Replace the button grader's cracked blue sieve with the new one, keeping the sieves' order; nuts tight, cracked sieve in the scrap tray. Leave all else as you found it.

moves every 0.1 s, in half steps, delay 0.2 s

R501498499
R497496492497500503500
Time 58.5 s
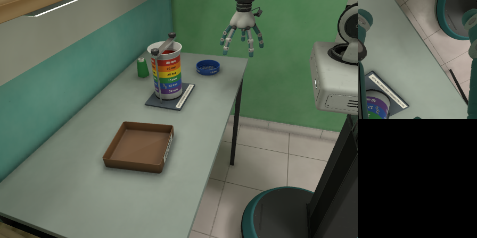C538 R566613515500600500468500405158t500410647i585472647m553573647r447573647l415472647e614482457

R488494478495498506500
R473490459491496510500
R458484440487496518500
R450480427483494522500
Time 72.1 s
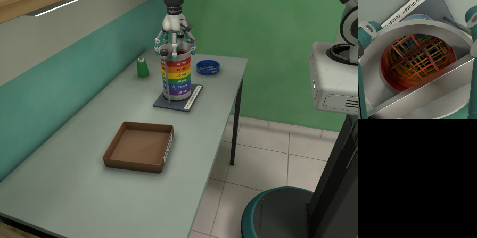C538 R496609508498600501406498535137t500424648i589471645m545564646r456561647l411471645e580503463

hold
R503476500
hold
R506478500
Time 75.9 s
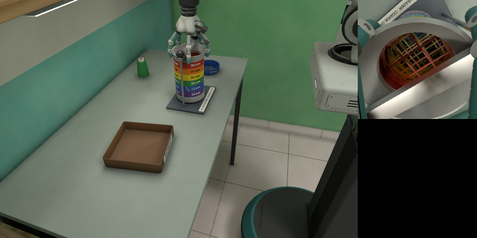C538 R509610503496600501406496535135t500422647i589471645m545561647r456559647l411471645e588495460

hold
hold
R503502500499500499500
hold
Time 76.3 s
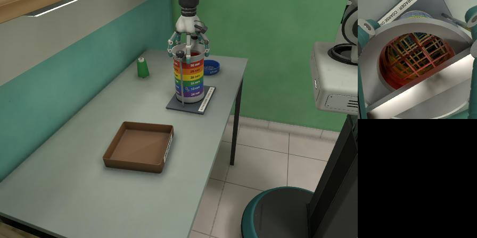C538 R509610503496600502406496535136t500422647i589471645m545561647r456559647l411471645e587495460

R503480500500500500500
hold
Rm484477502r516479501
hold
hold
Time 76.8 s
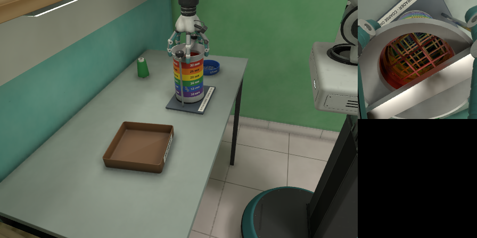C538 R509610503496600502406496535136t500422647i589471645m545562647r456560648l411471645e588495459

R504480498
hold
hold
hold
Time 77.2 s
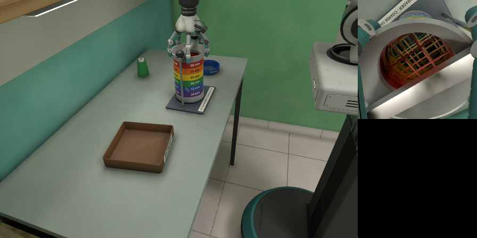C538 R509610503496600502406496535137t500422647i589471645m545562647r456560648l411471645e588494459

R504480498
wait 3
R503498500t500520502m488484502r511485501
Rt500506501m497495501r503496501
Rt500499500m500501500r500501500
R504496498
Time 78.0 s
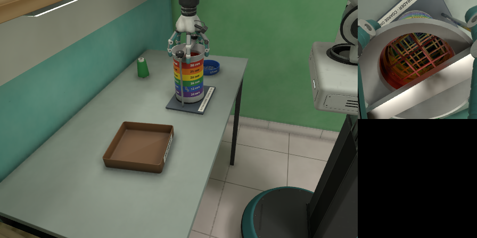C538 R509610503496600502406495535137t500422647i589471645m545562647r456560648l411471645e588494459

Rm500500501r500500501
Rt500500501
Rt500498501m502502501r499502501
Rt500492500i509497495m505506500r495508500l491497495
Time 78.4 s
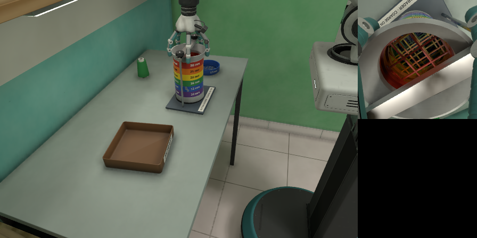C538 R509610503496600502406495535142t500420647i589471645m547565647r454562647l411471645e588495459

Rt500490499i513496492m507508499r492511498l487496492
Rt500494499i513496492m504505499r495507498l484495489
Ri512496492l487496491
Ri509497494l490497492
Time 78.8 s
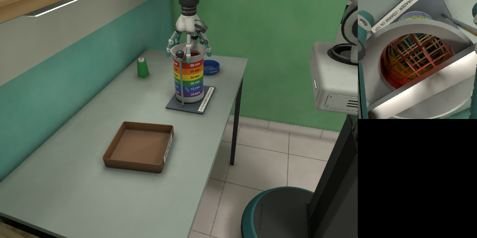C538 R509610503496600502406496535158t500410647i600468639m553573647r447572647l399467639e588495459

R503500500i508498494l493498494
R501508501i506498495
R501512501
R504504501499500499500
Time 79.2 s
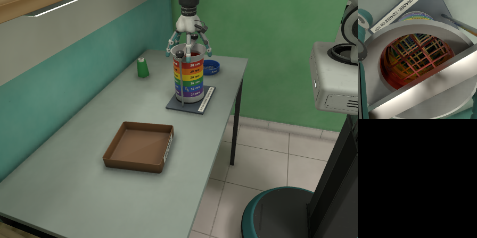C538 R509611503496600502406496535158t500410647i610464632m553573647r447573646l389464630e588495459

R504492501
R504486501i501500499
R503482500
R503470500
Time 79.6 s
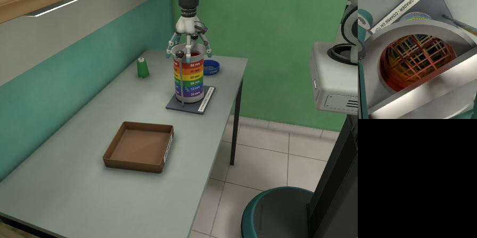C538 R509611503497600501406497535158t500410647i612464630m553573647r447573646l388464630e587495460

R503458500500500497500
R503450500
R503450500498500496500
R503458500
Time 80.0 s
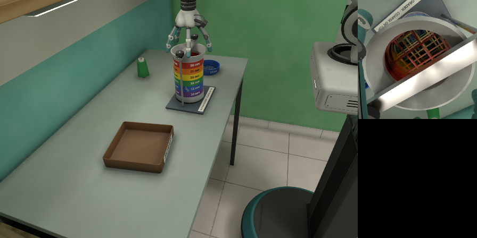C538 R509604503498600501406498535158t500410647i613464629m553573647r447573646l388464630e589494459

R501468501
R503482500
hold
hold
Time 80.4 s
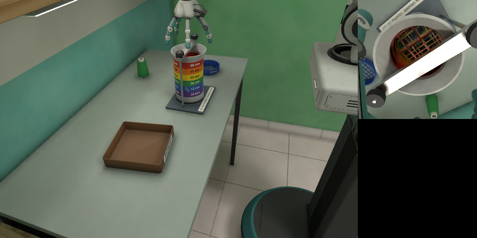C538 R509596503499600500406499535158t500410647i613464629m553573647r447573646l388464630e591492457

hold
Ri498500501l501500501
Ri492502507l508502506
Ri483506513l517505513
Ri477508515l523507515
Ri480507511l519506511
Rl512504506
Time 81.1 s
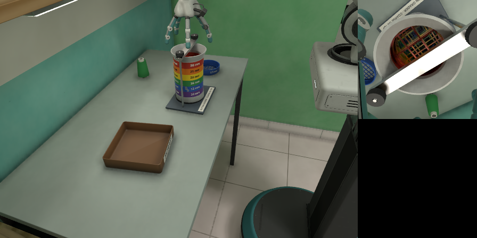C538 R509596503499600500406499535158t500410647i605466635m553573647r447573646l395466635e591492457

hold
hold
R501498501499502499500i498500500r501499500
R503498506499512499500t500504500i495501500m497497500r503496500l504502500
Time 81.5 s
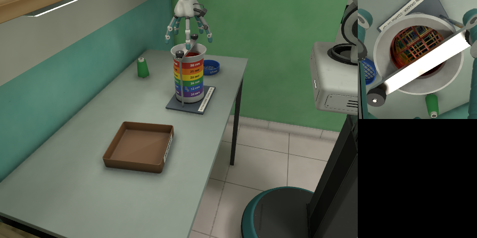C538 R509596503499600500406499535158t500410647i586472646m553573647r447573646l414472646e591492457

R506498511500524500500t500507500i493502500m495494500r505494500l507503500
R508498512500530500500t500510500i491503500m494492500r506493500l509503500
R508498512500534500500t500510500i491503500m494492500r506492500l510503500
R506498514500536500500t500508500i490503500m494492500r506492500l510503500
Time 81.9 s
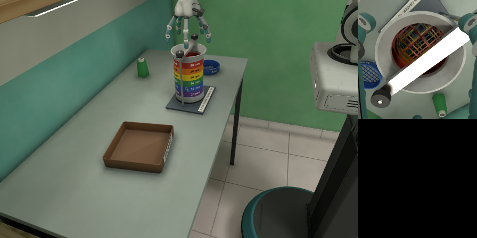C538 R510596505500600500411500546151t500416647i579474646m549568647r451567647l420474647e591492458

R508498515500536500500t500506500i490503500m494492500r506491500l510503500
R508498515500536500500t500505500i489504500m494491500r506491500l510503500
R506498514501534501500t500506500i489504500m494491500r506491500l511503500
R506498514501534501500t500507500i489504500m494491500r507491500l511503500
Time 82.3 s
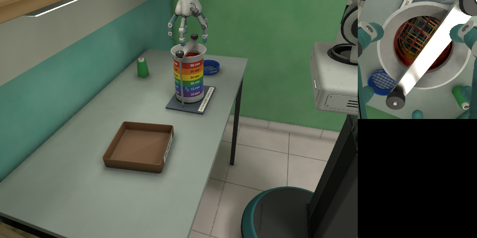C538 R511596508500600500430500571125t500427647i565479646m541556647r460556647l434479647e591493460

R506498514500536500500t500508500i489503500m494491500r507491500l511504500
R506498514500536500500t500508500i489503500m493491500r507490500l510504500
R506498514500534500500t500508500i489504500m493491500r507490500l511504500
R508498515500534500500t500509500i489504500m493491500r507490500l511503500
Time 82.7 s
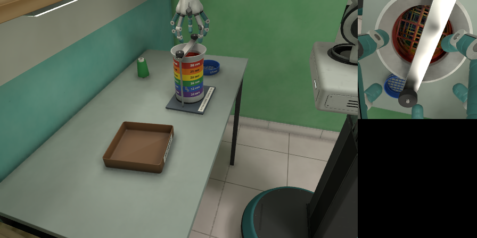C538 R512596511500600500448500586104t500435647i554482646m534547647r467546647l445482647e591493460

R508500515500536500500t500509500i489504500m493491500r507491500l511503500
R506500514500536500500t500509500i489504500m493490500r507491500l511504500
R506498514500534500500t500510500i489504500m493490500r507491500l511504500
R506498514500534500500t500511500i490503500m493490500r506491500l511504500
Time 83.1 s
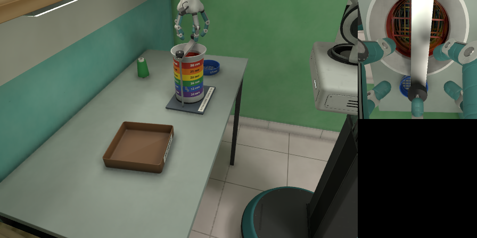C538 R513596514500600500476500597075t500448647i539487647m525535647r476533647l459487647e591494462

R506498514500536500500t500511500i495501500m496495500r503495500l506502500
R506498514500536500500t500511500i496501500m497496500r502496500l505502500
R508498512501534501500t500511500
R508498512501534501500t500506500
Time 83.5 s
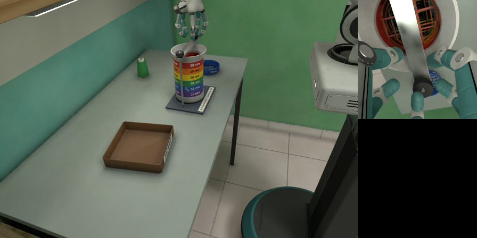C538 R513596517500600500500500600054t500460647i531490647m519527647r481526647l469490647e591494463

R508498512500534500500t500502499i498501499m498498499r502498499l503501499
R506498514500536500500t500502500i499500500m499499500r501500500l501500500
R506498514500536500500t500502500
R508498515500534500500
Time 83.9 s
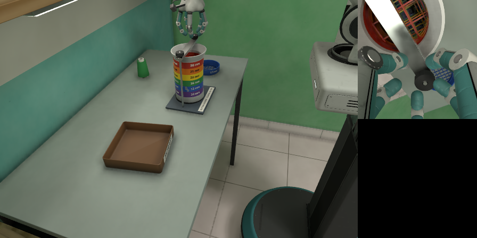C538 R514596520500600500526500597045t500468647i529491646m518524647r482524646l472491647e591495464

R508498515500534500500
R506498514500536500500
R505498513500536500500
R506498511500532500500
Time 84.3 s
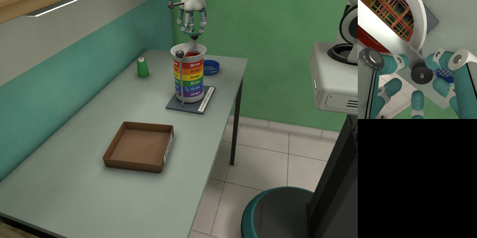C538 R516596523500600500551500586044t500469647i529490647m517524647r483525647l471491647e591495466

R506498511501526501500
R505498507501514501500
R504498501500504500500
hold
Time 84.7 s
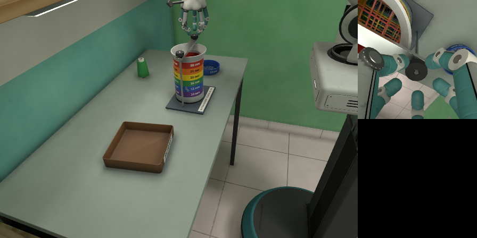C538 R516596526500600500569500572044t500469647i529490647m517524647r483525647l471491647e591496467

R501498499
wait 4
R501498499
hold
hold
hold
R497500497t500504500i497501500m498497500r502497500l503501500
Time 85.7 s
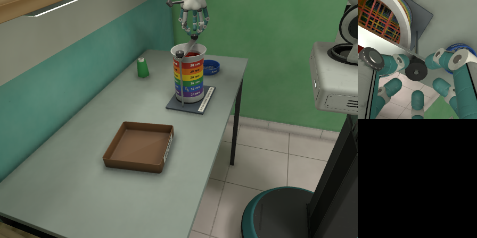C538 R516596526500600500569500572044t500469647i529490647m517524647r483525647l471491647e591496467

R493502496t500507498i491503497m494491496r505492497l510503496
R493504496t500501500i499501500m499498500r501499500l502501500
R496504496500506500500t500501500i500500501r500500501l500500501
R498504496500536500500t500499501m502503501r499502501l498499501
R501500499500568500500
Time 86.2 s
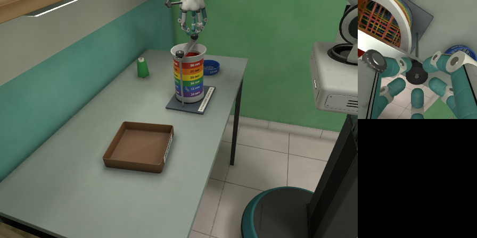C538 R515597525500600500569500572033t500474646i523492645m514519645r486520645l477493645e590497467

R503498500500582500500
R503498500501584501500
R503498500501584501500
R501498499500584500500
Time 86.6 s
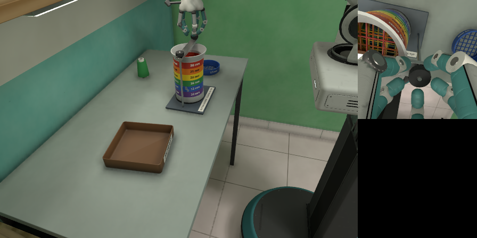C538 R514597525501600500593500537037t500473647i526492647m516522646r485522647l475492646e590497467

R501498499499586501500
R503500500500580500500
R504498498500548500500
R503498500500516500500
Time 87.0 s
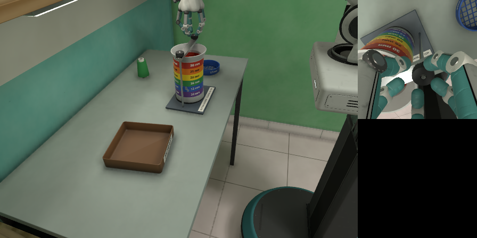C538 R514597525500600500597500474037t500473647i526492647m516522646r485522646l475492646e590497467

R503498500
hold
Rt500499500i501500499m501501500r499501500l498499500
R508498500t500498500i502500499l497499500
